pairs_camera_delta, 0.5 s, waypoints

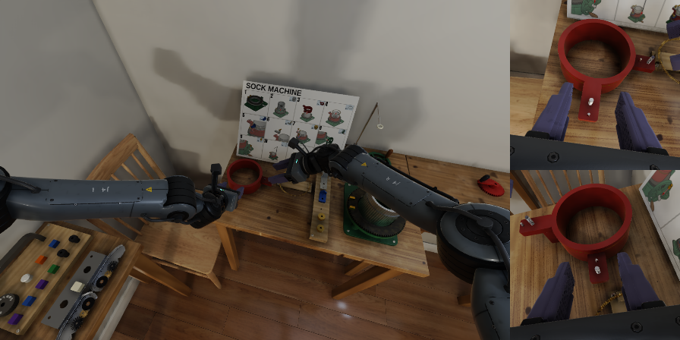R 72 12 769, -71 22 67, 31 -76 57, 51. L -74 63 715, 23 -16 96, 95 25 -19, 50. Base. Camera 714, 0 -60 -80

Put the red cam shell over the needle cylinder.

R: position x=-26 y=+26 z=+48 rotation rx=-0.6 ry=+0.5 rz=+0.0 grip=-5 | L: position x=+7 y=+12 z=+57 rotation rx=+0.4 ry=+0.2 rz=+0.4 grip=-4
